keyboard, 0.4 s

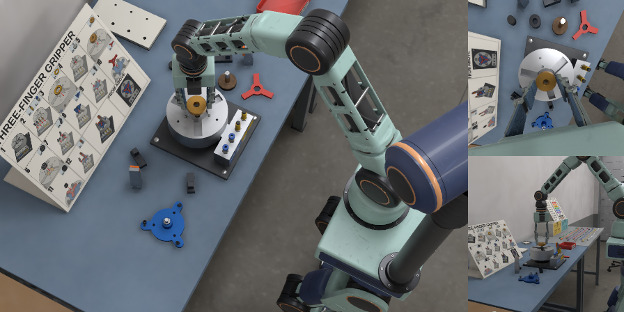R -76 1699 870, 0 100 0, 100 0 4, 49. Base. Camera 1849, 1 92 39, 100 -1 0

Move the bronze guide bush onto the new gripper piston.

> f7 x10
